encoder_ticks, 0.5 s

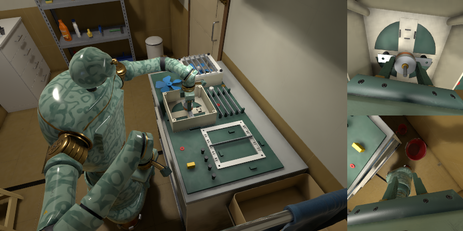R joints 133 63 -97 132 151 -118 118, 387 -251 993, 0 -1 -100, -17 -98 1, 38. L joints 82 50 -59 114 134 -138 -54, 486 243 893, 0 1 -100, 26 -97 0, 53. Torso joints 210. Base. Camera 544 -548 1659, -12 67 -73, 99 14 -4
3558,2764,945,3544,3765,711,3393,38,2983,2615,1372,3343,3576,479,1439,53,210,0,0,2048

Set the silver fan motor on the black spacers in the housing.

3558,2765,945,3545,3765,711,3393,38,2959,2613,1380,3344,3549,488,1426,45,210,0,0,2048
